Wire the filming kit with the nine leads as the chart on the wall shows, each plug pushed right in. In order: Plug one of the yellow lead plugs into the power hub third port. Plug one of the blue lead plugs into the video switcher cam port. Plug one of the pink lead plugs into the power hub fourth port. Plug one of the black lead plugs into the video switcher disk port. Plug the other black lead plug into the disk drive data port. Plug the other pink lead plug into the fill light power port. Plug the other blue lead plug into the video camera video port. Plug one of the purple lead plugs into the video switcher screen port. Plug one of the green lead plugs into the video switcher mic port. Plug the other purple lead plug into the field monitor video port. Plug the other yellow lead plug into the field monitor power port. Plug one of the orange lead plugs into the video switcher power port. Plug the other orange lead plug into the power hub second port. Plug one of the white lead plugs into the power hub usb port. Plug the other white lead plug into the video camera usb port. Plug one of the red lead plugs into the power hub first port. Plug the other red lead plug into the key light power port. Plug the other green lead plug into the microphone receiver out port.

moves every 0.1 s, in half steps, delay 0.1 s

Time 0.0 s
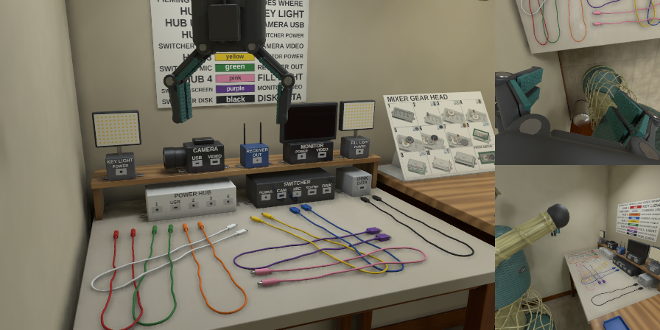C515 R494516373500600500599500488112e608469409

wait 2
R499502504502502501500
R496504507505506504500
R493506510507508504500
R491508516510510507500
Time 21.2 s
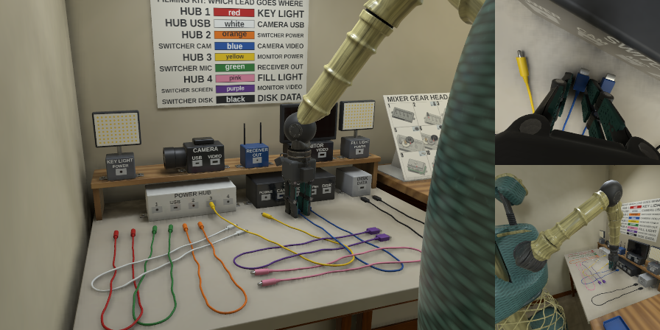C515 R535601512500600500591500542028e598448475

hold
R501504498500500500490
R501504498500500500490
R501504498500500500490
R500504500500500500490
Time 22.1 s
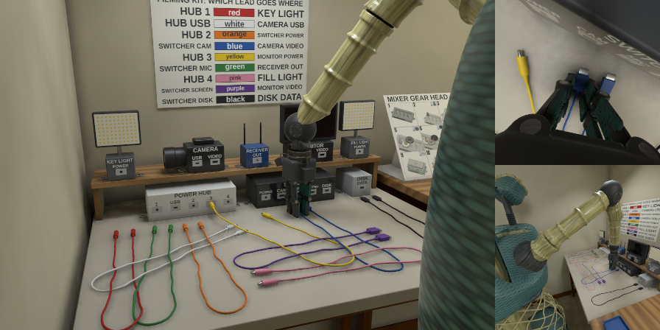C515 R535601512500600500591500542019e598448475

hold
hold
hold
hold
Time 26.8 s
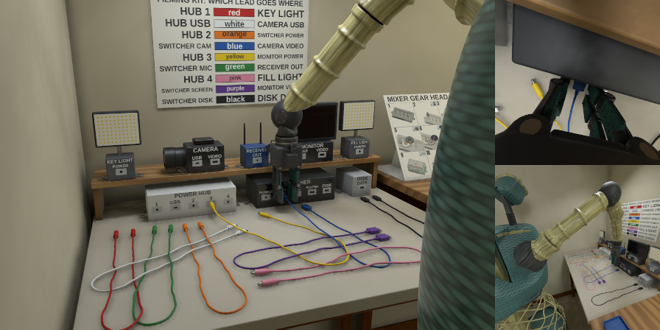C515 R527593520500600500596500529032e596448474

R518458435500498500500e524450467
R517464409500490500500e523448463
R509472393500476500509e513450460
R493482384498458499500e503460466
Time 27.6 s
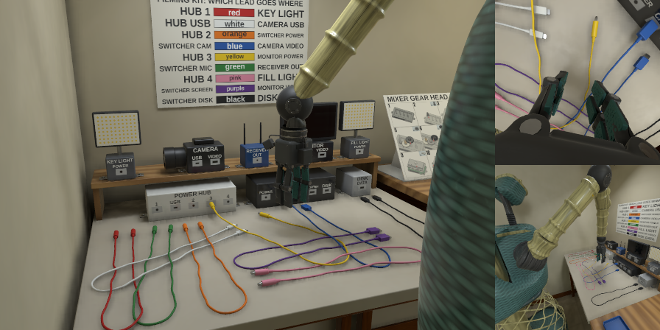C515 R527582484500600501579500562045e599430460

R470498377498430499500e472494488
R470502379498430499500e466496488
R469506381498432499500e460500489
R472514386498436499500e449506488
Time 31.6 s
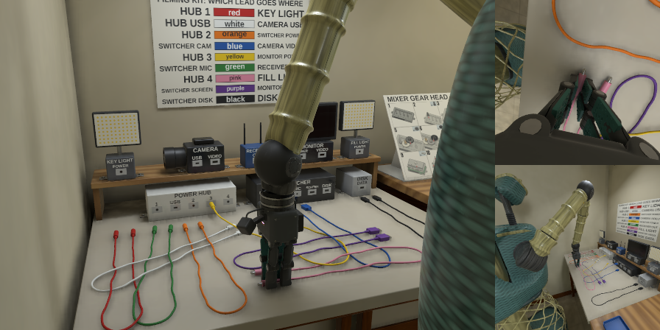C515 R513601422500600500470500595011e559435447

R502432501e569470513
R502412499e587464514
R500404500e592466513
R499408504501504498500e587470510
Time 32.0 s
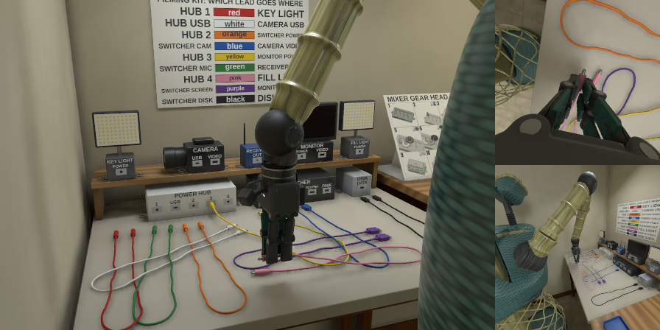C515 R513585423499600500470500595011e573429449

R494426521499516498500e571480507
R488446542498530499500e552488506
R480474571500550500500e527496508
R473496596500566500500
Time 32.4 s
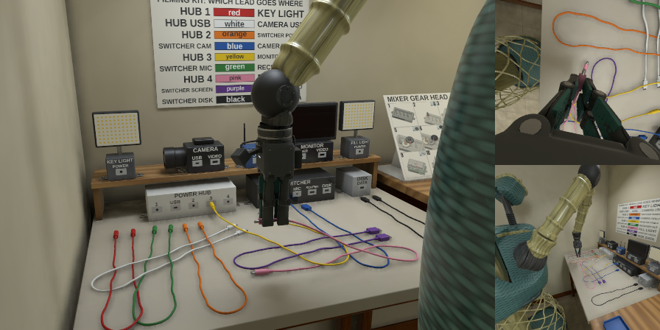C515 R511570430500600500487500599011e588424451

R470504608500572500500
R469506610502574501500
R470510608502576501500e472512503
R470518608502576501500e467518507
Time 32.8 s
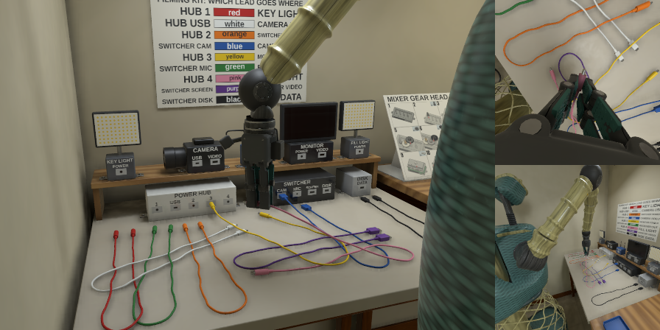C515 R505572453500600499542501591011e588426452

R472532606502572501500e456526508
R474544601502568501500e449534513
R473550594502562501500e446540516
R473552588502554501500e447544518
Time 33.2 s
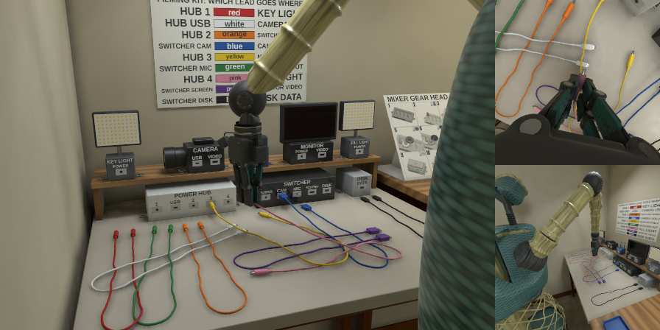C515 R499579476500600499583500556011e579432456

R478550579502540501500e457548521
R481546569504528501500e469546522
R481538559504516501500
R484530550502508501500
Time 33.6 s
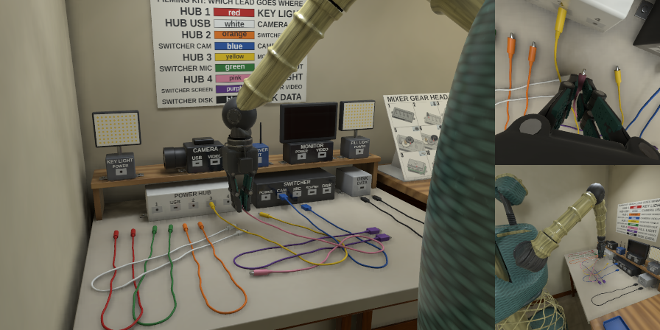C515 R494590493500600500595500531011e570443461

R488522536
R493514525
R497506512
hold
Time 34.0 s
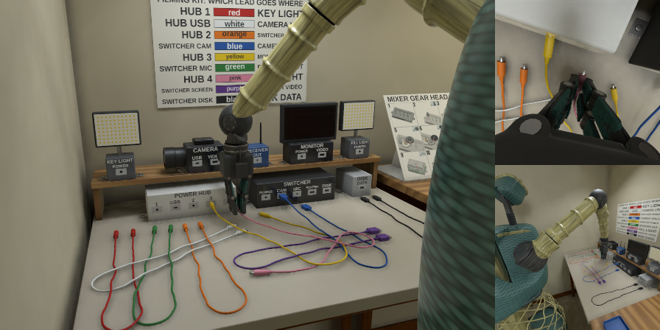C515 R492595501500600500596500529011e568450465

hold
hold
hold
hold
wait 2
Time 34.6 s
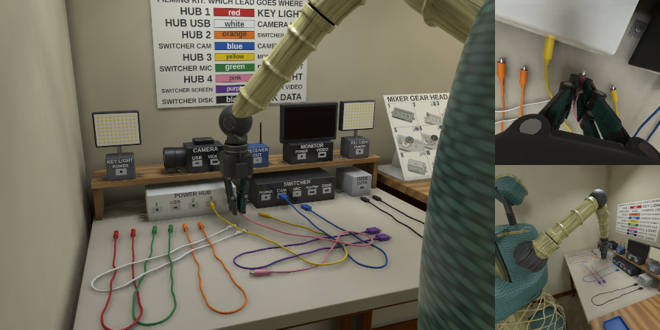C515 R492595501500600500596500529011e567450465

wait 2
R489500509
R479500521
R482500526
R490500522
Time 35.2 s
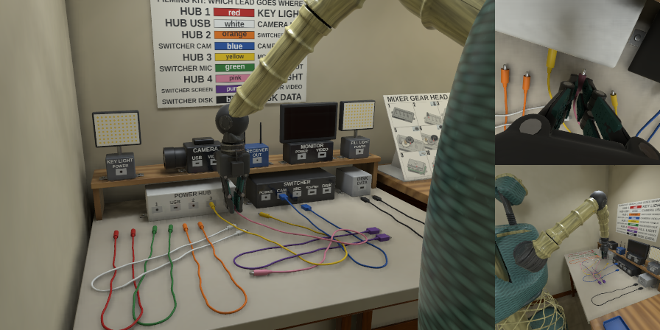C515 R490595504500600500596500529011e566452466

R492498521
R493498519
R493500519
R492500521
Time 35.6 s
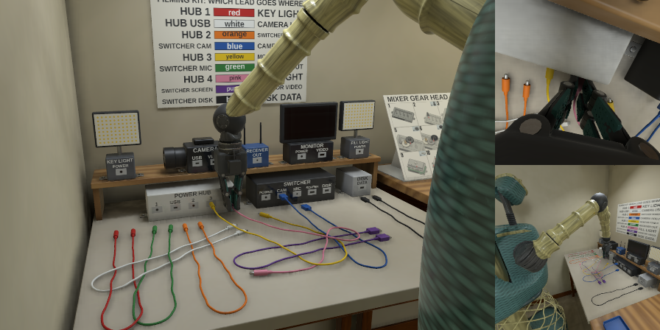C515 R488595508501600499596500529011e566454468

R493500519
hold
hold
hold
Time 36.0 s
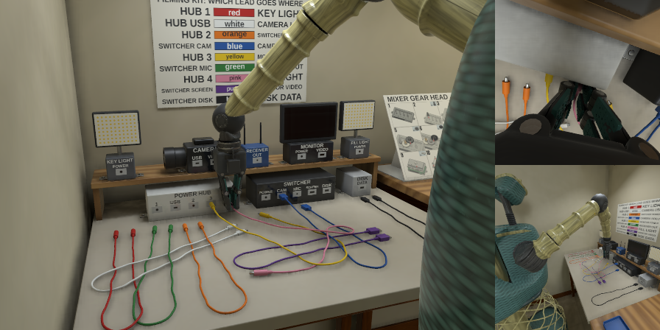C515 R488595509501600499596500529011e566456468

hold
hold
R498500508
R498500506502500501513
R499500504
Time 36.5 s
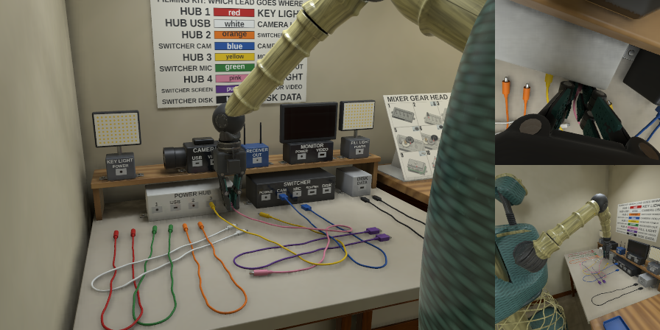C515 R488595509501600499596500529011e566456468

hold
hold
R499496498
R500482492
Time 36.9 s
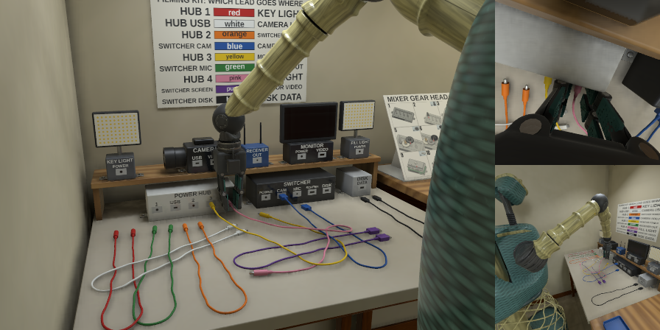C515 R488595510501600500596500529024e566455468

R505468483500500500506e517472490
R513458460e522456481
R522458438e521444471
R533466434500500500500e524442467
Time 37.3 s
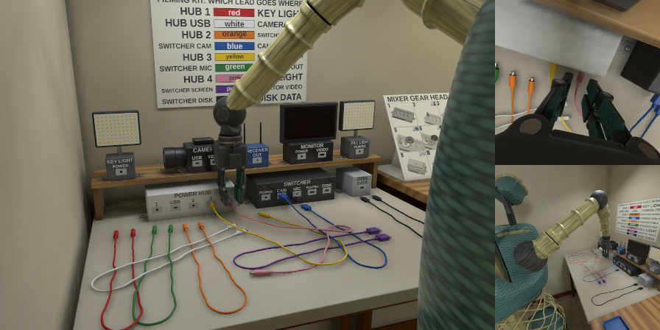C515 R489589505500600500596500529030e568450466

R549474445e534448474
R573484477e552460492
R597492511498500499506e571472507
R610496529e583480515
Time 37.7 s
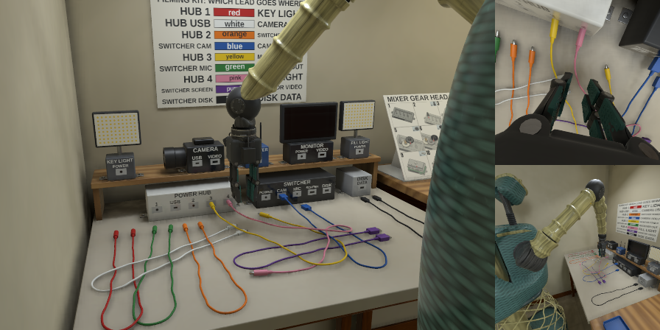C515 R500583494500600501596500529030e576438460

R617498535500500500507e589484517
R621498536501500498500e591486515
R621498536501500498504e592490513
R620498538
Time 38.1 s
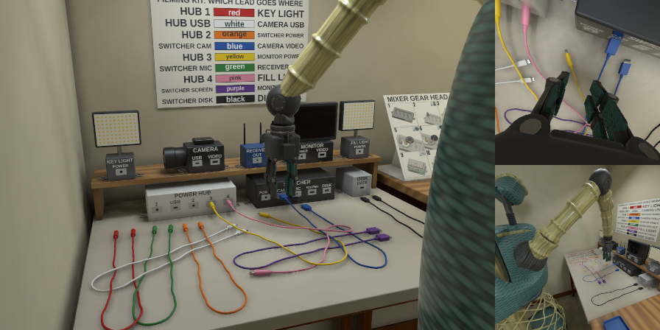C515 R525582501499600500596501529040e596434463

R621498536499500498504
R619498535
R618498537e595502502
R620498538e599506501
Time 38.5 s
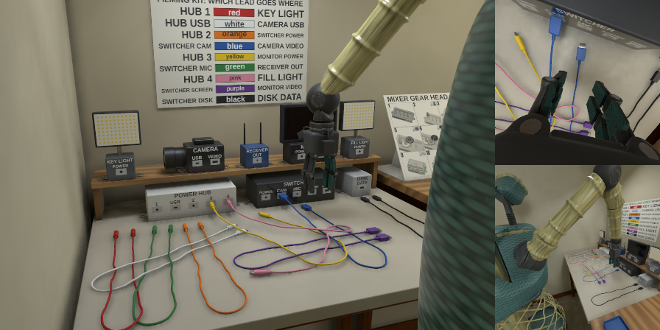C515 R552582509499600500596501529048e616433465

R620500540e594508497
R613506548e585514501
R605512556501500498503e577524505
R594518564e565532512
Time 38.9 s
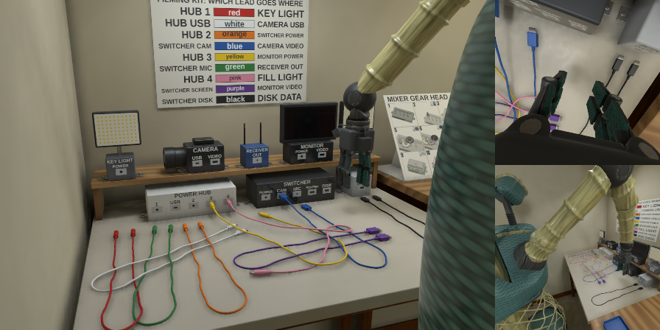C515 R575582517499600500596501529048e639435465

R583522567e551538517
R566522562e537536517
R550518551e525530513
R533512536
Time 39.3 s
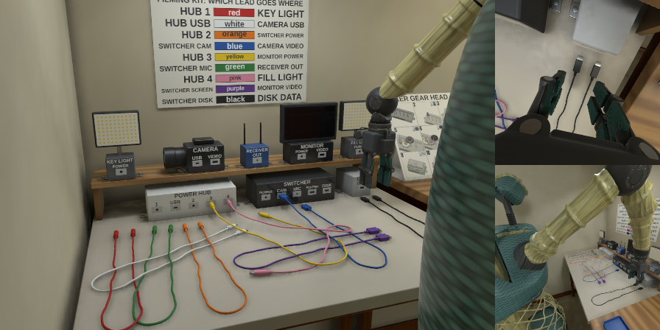C515 R595587530499600499596501529051e652444468

R521506522
R509500511
hold
hold
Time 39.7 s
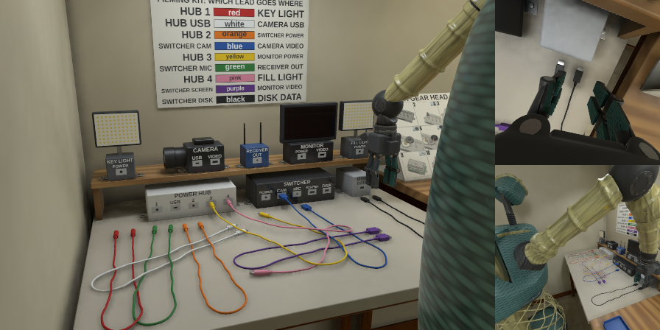C515 R602590537500600499596500529051e655447470

hold
hold
hold
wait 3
R498518493500500500473
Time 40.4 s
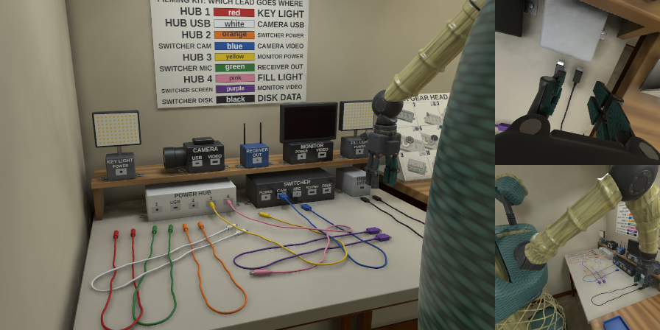C515 R602589537500600500596500529051e654447470

R499538489
R498548491
R500546494e493524519
R499536496
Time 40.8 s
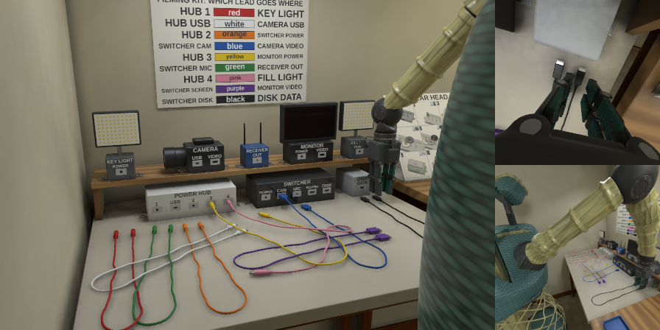C515 R602596536500600499596500529024e652449472

R501522498
R501510498
hold
hold
